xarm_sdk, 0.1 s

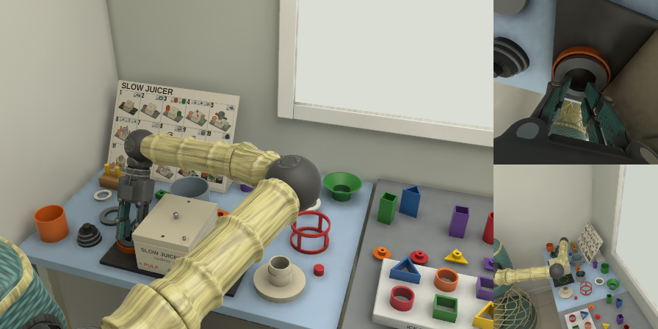R 616 51 55, -47 0 -88, 0 -100 0, 32. Base. Camera -293 -594 926, 80 28 -53, 32 -95 -1
arm.set_servo_cartesian([616.1, 50.9, 55.3, 180.0, 28.2, 0.0])
arm.set_gripper_position(241)
base.move(0.0, 0.0, 0.0)

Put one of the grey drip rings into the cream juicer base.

arm.set_servo_cartesian([616.2, 51.7, 45.1, 180.0, 28.1, 0.0])
arm.set_gripper_position(242)
